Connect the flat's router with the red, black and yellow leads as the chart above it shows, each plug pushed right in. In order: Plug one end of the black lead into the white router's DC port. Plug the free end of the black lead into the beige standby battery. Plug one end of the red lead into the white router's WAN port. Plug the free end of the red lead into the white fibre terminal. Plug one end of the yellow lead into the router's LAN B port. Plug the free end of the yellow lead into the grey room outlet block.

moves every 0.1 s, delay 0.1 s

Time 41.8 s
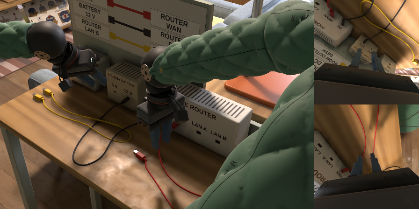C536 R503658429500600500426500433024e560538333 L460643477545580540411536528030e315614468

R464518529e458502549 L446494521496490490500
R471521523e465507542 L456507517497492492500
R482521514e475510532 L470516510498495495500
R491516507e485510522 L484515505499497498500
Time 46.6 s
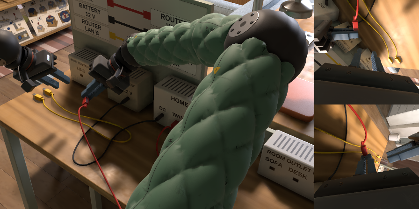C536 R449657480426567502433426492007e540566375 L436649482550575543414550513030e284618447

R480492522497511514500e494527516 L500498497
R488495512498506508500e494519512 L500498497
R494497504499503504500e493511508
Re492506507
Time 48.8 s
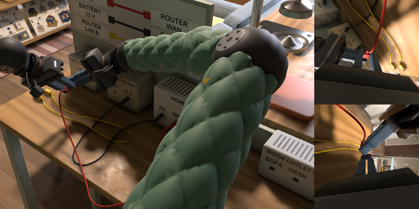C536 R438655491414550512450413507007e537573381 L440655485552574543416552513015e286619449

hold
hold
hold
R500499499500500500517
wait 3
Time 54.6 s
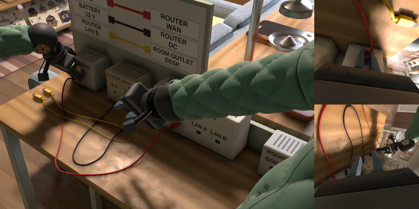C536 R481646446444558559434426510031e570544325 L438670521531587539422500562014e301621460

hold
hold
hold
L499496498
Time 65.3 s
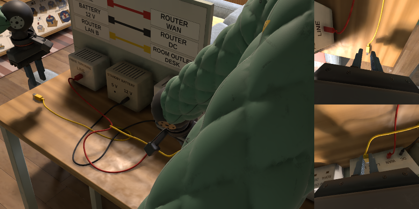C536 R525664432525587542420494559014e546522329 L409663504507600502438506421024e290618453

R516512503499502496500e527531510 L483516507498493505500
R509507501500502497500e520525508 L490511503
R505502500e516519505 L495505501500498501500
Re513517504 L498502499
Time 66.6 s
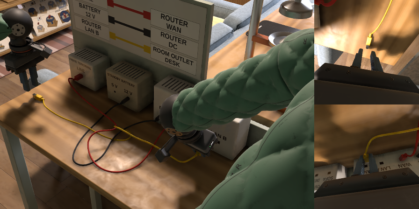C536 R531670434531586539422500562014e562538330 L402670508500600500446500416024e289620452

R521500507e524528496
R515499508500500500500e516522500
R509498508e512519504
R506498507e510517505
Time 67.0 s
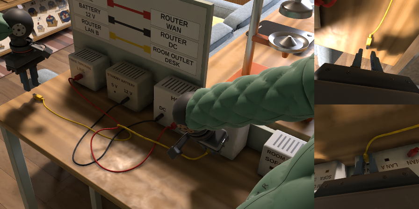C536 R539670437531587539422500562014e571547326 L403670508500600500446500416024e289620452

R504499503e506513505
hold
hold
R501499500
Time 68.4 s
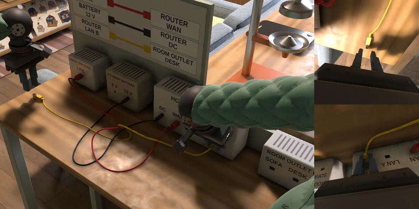C536 R541670440530587538422500562014e578556325 L402670508500600500446500416024e289620452

R502499501e506514502
R501499499e508516501
R499499498e508515502
R499499498e505511504
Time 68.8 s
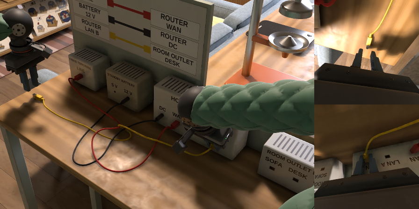C536 R541670440531587539422500562014e580559324 L403670508500600500446500416024e289620452

hold
hold
hold
R499499498500500500504 L500505498
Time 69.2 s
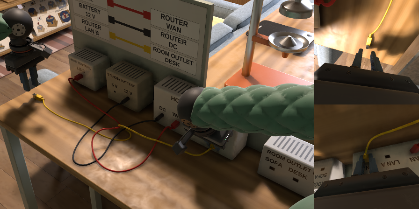C536 R541670440531586539422500562014e582561323 L403670508500600500446500416024e289620451

R499499498500500500515 L500511497
R499499498500500500510 L500515497
R500498498 L501514498
L500512499
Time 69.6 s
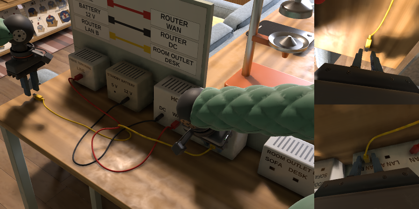C536 R541670440531586539422500562029e582561323 L403675507500600500446500416024e289620451

R501499499500500501505 L500507499
R500499499 L500502499
R500499498500500500500
hold
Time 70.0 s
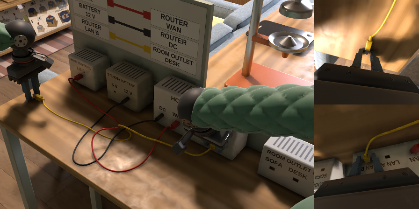C536 R541670440531587539422500562030e582561323 L403679507500600500446500416024e289621451

L500498499500500500476
R500498499
hold
hold
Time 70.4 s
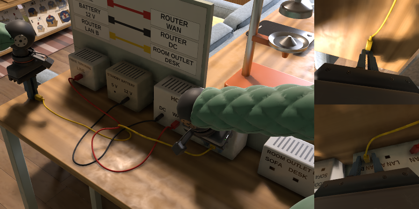C536 R541670440531587539422500562030e582561323 L403679507500600500446500416007e289621451

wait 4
R498492496 L500480499
R494484492501499501500 L502462498501502498500
R491477489501498502500 L513448492503506494500
R488475488501497503500e500492489 L526450483505510491500e505492504
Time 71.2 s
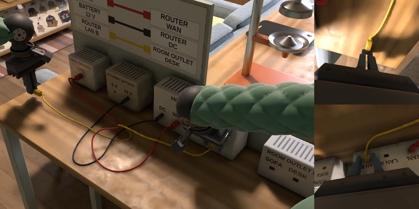C536 R540667439530587540421499562030e582560321 L403671507502600500445501416007e289620451

R483475490502495505500e501493488 L543464474507514487500e507493506
R479478493503493507500e504499488 L555485467507517483500
R475481495504491509500e507505488 L561497463508519482500
R473483497504489510500 L562499461508519481500
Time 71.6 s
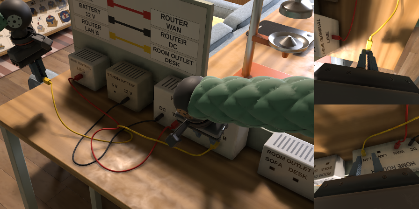C536 R533658435522587544418492556030e583557314 L419657498520598507432519429007e290618452

R471484497505488511500 L564498459508520480500
R470486497505488511500 L563497459508520480500
R470486497505489511500 L563497459509520480500e522506516
R470486498505489511500 L563497459509520480500e524506517
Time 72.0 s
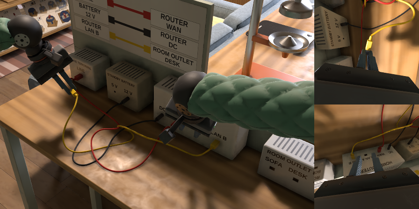C536 R521652434502586551412477541030e587560308 L444657482546588509424545453007e295619456

R469488499505488511500 L563496459508520480500e530508520
R468491500504488511500e507518504 L562497458508520481500e533512521
R468496502504490510500e506519510 L560497458508519481500e537515520
R468499503504491509500e504517515 L559496459508519481500e540515521
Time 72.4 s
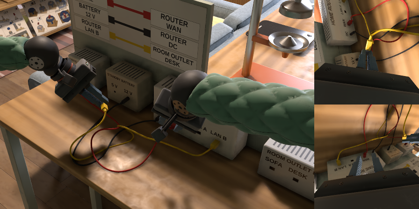C536 R508647434480581555411461525030e590566306 L470656465570571502430569481007e306622463

R473505503503493507500e502518516 L551498464507517483500e538516518
R480505504502495505500e501515516 L541497470506513486500
R488504503502497503500e501512512 L526498480504508491500
R493502501 L515498487502505495500
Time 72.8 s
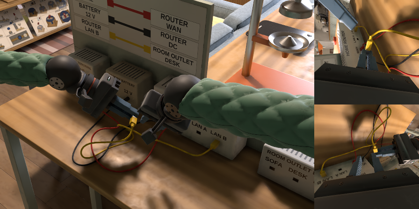C536 R498649437467576555414452514030e591571311 L491655451584554490446584503007e320627470

R497500499 L507499493501503498500
hold
hold
hold
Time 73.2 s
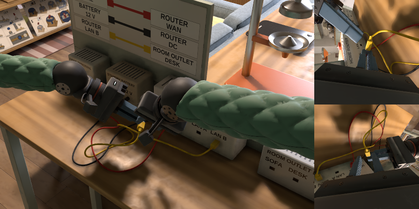C536 R496649437465575556414450513030e591572312 L495655448585550487450586507007e323628472

hold
hold
R499499498
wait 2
L501499499
hold
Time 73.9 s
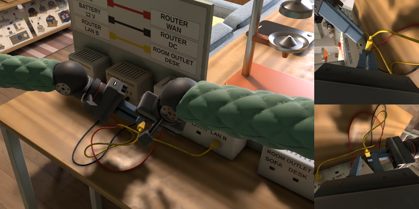C536 R496649437465575556414450513030e591572312 L495655448585550487450586507007e323628472

R500499499
R497502502500499500500
R494507505501498499500
R492510507501498499500
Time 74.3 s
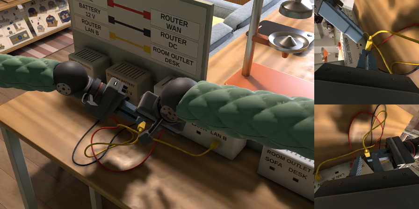C536 R495650438465575556414450512030e591572313 L495655448585550487450586507007e323629472

R493511507
R495509506
R497506503
R498502501
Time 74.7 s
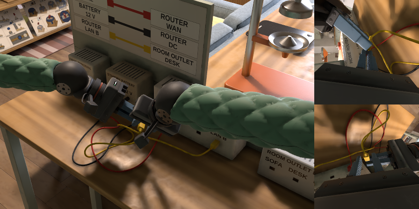C536 R492655441464575556413451511030e590574318 L495655448585550487450586507007e324629472

hold
hold
R500499498500500500470 L500499498
hold
hold
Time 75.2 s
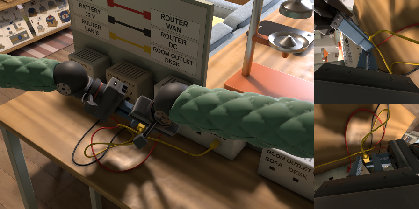C536 R492655442464575556413451511030e589575319 L495655448585550487450586507007e324629472

hold
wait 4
L500499498500500500517
hold
hold
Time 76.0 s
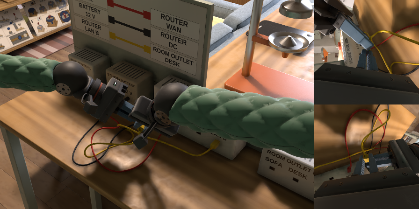C536 R492656442464575556413451511014e589575319 L495655448585550487450586507007e323629472

hold
hold
hold
R508499494500501498500e500498498 L498496499
R523500485499504496500e503494485 L493494500
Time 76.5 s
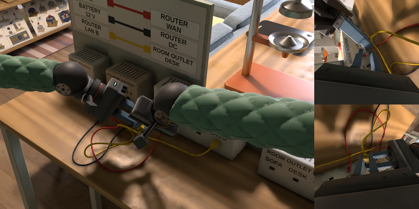C536 R492656442464575556413451511014e589575319 L495655448585550487450586507024e323629472

R538500474497508493500e507492472 L488490500
R550501466496511491500e509492463 L485488500
R557501463495512489500e509491459 L483486502
R558502463495512489500e508493459 L483486503
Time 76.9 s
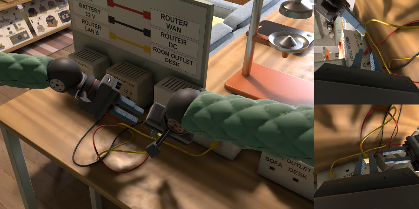C536 R506656433477579556411459521014e592571307 L491652449585550487450586507024e319627470

R560502462495512489500e506494459 L484484504
R560502462495512489500e505495459 L485483504
R560502461494512489500e504497460 L486483504
R559501461494512489500e507509461 L486484505
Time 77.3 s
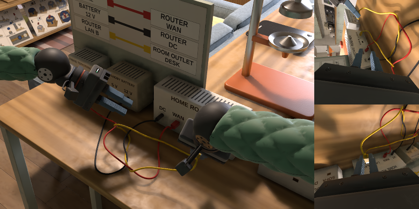C536 R530657418498585553411474538014e595568288 L484646451586550487450586507024e311624466

R560502463495512489500e510521461 L485487506
R560507466495512490500e512529464 L483492506
R556513474496511491500e511532475 L484499505
R548518486497509492500e508524490 L487505504
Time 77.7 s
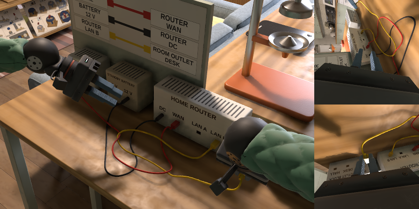C536 R555659403519587545416490554014e598575269 L477642453585550487450586507024e304623462

R536521497498506494500 L491509502
R526519502498503497500 L493508502
R516513503499502498500 L496505500
R510507502 L498502499
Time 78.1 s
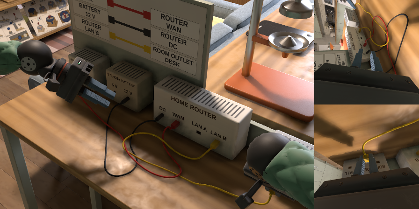C536 R571667400529587540421499561014e601582266 L473645455585550487450586507024e300623460

R504503500 L499500498
hold
hold
R500499499
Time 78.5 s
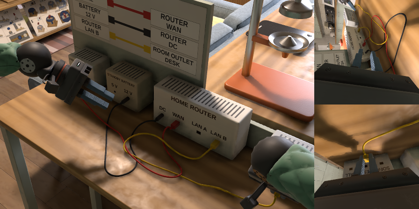C536 R573670401531587539422500562014e601584267 L472646455585550487450586507024e299623459

hold
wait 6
R511499502
R520500505
R521500507499501500500e500500508
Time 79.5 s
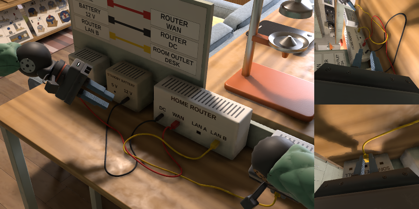C536 R575670401531587539421500562014e601584267 L472646455585550487450586507024e299623459

R514499508e499496513
R509498508500500499500
R506498507
R504499504
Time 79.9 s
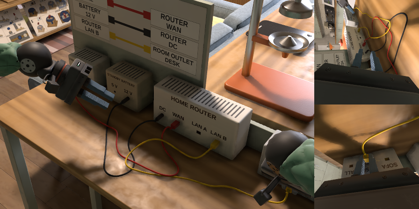C536 R581670405531587538422500562014e601583269 L472646455585550487450586507024e299623459

L500499499
hold
hold
R502499502
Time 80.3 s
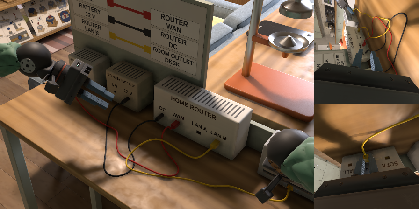C536 R582670406531587539422501562014e601583269 L472646455585550487450586507024e299623459

R504499504
R506499506
R507499507
hold
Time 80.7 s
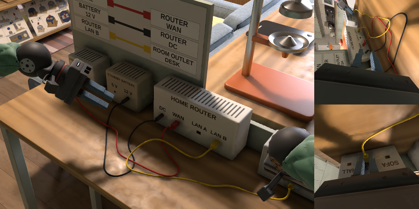C536 R583670407531587538422501562014e601583270 L472646455585550487450586507024e299624459

hold
hold
R502499501
R500499498
R499499497
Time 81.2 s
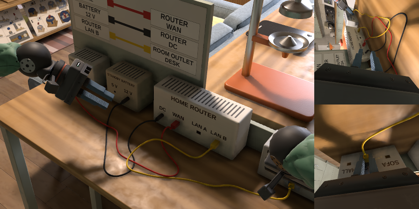C536 R583670407531587538422501562014e601583271 L472646455585550487450586507024e300624459

hold
hold
R499499498500500500516
hold
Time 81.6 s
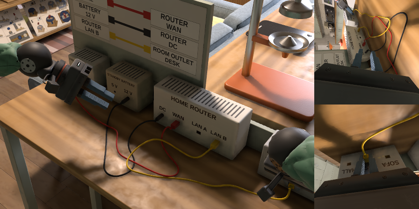C536 R583670407532587539422501562014e601584270 L472646456585550487450586507024e299623459

hold
hold
R497491496
R493478490e497490495
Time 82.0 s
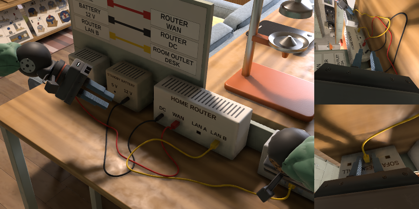C536 R583670407532587539422501562030e601584270 L472646455585550487450586507024e299623459

R488463484e496486486
R485452480e495486481
R486450481e494485483
R490457486e494486489
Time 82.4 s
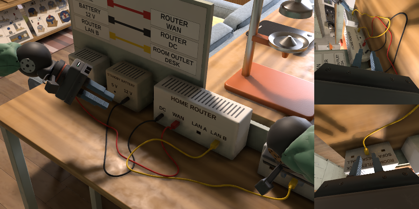C536 R579657401532586539422501562030e600579263 L472646455585550487450586507024e299623459

R493467491e496489494
R496480494
R498489497
R499495498
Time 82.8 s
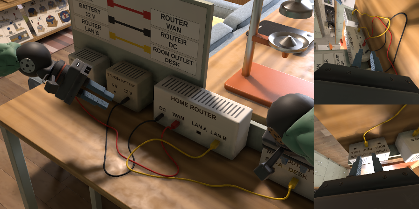C536 R576643397532587539422501562030e598574258 L472646455585550487450586507024e299623459

hold
hold
hold
hold
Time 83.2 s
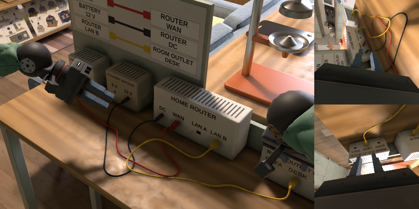C536 R575642397532587539422501562030e597574257 L472646455585550487450586507024e299623459

hold
hold
hold
hold
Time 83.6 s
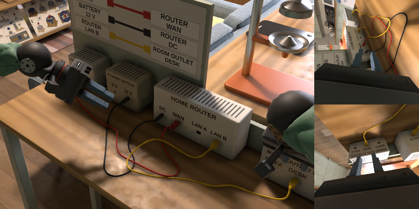C536 R575642397532587539422501562030e597574257 L472646455585550487450586507024e299623459

hold
hold
hold
hold
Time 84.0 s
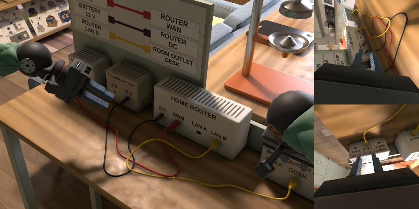C536 R575642397532587539422501562030e597574257 L472646455585550487450586507024e299623459

done
